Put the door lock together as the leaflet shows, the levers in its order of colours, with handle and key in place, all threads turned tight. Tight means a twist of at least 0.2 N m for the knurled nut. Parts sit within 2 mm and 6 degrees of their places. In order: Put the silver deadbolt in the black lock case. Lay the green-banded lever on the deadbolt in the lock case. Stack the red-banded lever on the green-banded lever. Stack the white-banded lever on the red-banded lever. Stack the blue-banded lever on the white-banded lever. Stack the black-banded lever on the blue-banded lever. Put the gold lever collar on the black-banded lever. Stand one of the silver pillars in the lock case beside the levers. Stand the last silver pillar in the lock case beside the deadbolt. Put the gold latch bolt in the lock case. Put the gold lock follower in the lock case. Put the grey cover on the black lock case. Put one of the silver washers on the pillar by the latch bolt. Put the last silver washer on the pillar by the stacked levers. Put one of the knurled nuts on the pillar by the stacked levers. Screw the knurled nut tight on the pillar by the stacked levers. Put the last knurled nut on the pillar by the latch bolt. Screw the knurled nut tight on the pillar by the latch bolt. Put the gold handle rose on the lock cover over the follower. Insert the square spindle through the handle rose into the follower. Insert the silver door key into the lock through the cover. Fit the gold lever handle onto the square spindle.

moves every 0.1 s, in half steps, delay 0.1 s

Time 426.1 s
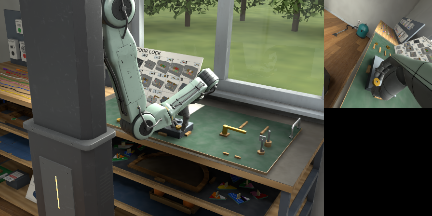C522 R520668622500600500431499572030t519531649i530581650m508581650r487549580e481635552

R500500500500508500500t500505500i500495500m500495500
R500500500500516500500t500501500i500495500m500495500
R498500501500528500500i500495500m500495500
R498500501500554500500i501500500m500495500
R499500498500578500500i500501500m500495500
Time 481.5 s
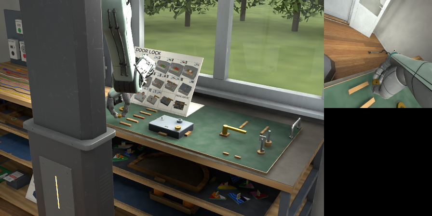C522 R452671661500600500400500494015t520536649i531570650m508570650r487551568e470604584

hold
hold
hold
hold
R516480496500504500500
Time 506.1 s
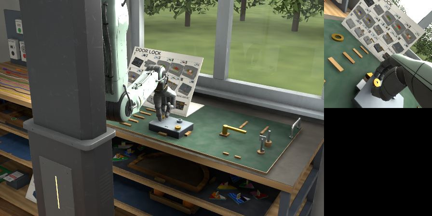C522 R502668650500600500539500592031t519531648i531581650m508581650r487548579e464614540

R500500500500448500500
R500500500500446500500
R502500499500444500500
R502502499500440500500
R500500500498434501500
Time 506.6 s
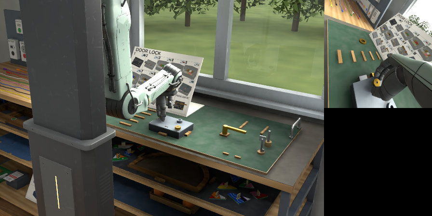C522 R502668650500600501484499599031t519531648i531581650m508581650r487548579e468614546

R500500500498428501500
R502500499498422501500
R500500500498416501500
R501500502498410501500
R500500500497412499500
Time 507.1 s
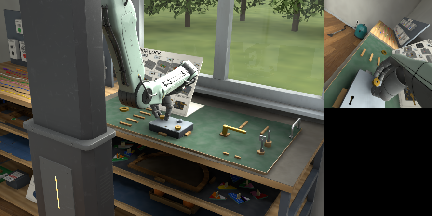C522 R502668650500600501423499564031t519531648i531581650m508581650r487548579e480610563

R500498500497446499500
R500500500498482501500
hold
hold
hold
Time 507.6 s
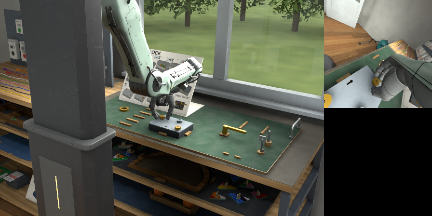C522 R502668650499600501404499527031t519531648i531581650m508581650r487548579e487604574

R500500500
Rt500502500i500497500m500496500
R500500500499502498500t500504500i500495500m500495500
R499500498499504498500m500495500
R499500498500504500500t500503500i500495500m500495500
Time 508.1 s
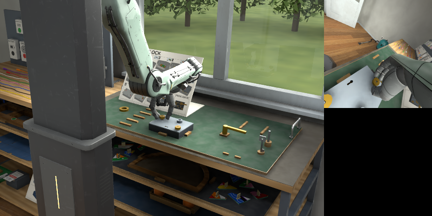C522 R503668650500600500404500528026t519533648i531578650m508578650r487548579e487604574

R500502500501510502500t500503500i500495500m500495500
R500502500500520500500t500503500i500495500m500495500
R500500500500542500500t500498500i500501500m500495500
R500500500500570500500m500495500
R500500500500584500500t501501500i499498500m500499500
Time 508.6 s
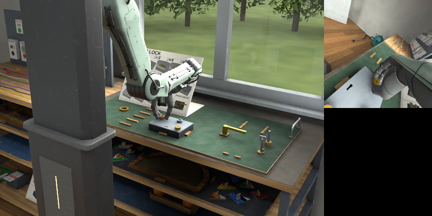C522 R502668650499600500411500546018t519535649i531574650m508571650r487548579e484607569

R499500498502582499500t502509498i499494499m500497498r500500499
R501500497502578499500t502517496i499491497m500494496r500500496
R499500498502574499500t503520495i499491497m500492496
R498500501501568497500r500500496
R498500501501562497500r500500497
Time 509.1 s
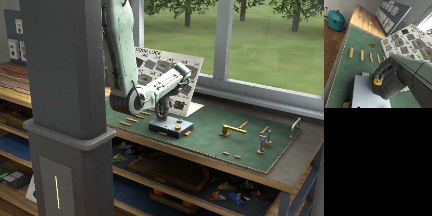C522 R503668650499600500460500592016t518536648i531572650m508570650r487549577e471613551

R498500501502558499500r500500497
R498500501502556499500m499492496r500500497
R498500501500554500500r500501497
R499498503500552500500
R499498503501552497500r500501497
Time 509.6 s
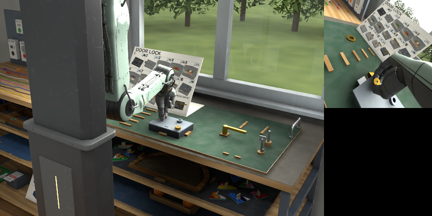C522 R503668649499600500521500598015t518537648i531571650m508570650r487549572e464614541

R499498503501552497500
R499498503500550500500
R497498504500552500500t505518495r500502498
R497498504499554498500
R497498504499556498500
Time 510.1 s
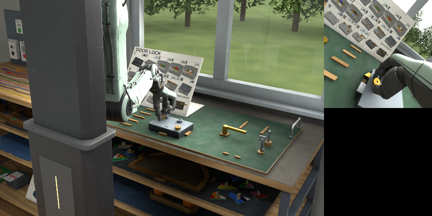C522 R503668649499600500565500576015t518537648i531571650m508570650r487550568e464614540

R497498504499558498500
R498498505500564500500
R498498505500570500500
R498498505499572498500
R498498505499578498500
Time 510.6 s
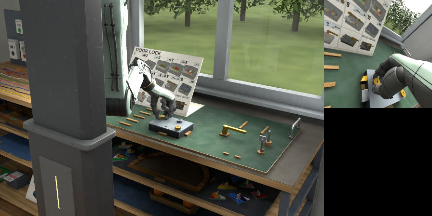C522 R503668649500600501596500527015t518537648i531571650m508570650r487552567e464613551

R498498505498584501500
R499498507498586501500
R501498506498586501500
R501498506497562499500
R501498506497526499500
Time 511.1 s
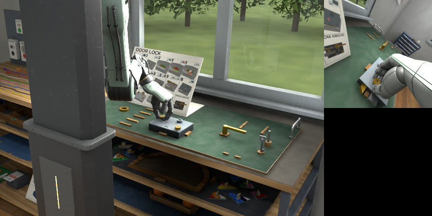C522 R502668649500600501587500451015t518537648i531571650m508570650r487552567e466607574

hold
hold
hold
Rt504510498i499495499m500494498
Rt501502500i500499500m500499500
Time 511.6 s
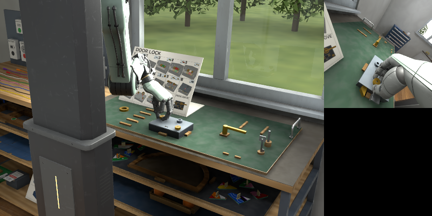C522 R502668649501600500581499441015t518537648i531571650m508571650r487552567e467606578

R500498504500496500500t500499500i500501500m500501500
R500498504500494500500
R500500504500490500500t500499499i500501499m500501499
R502500504500480500500i500501500
R502498504500452500500t500496500i500504500m500504500
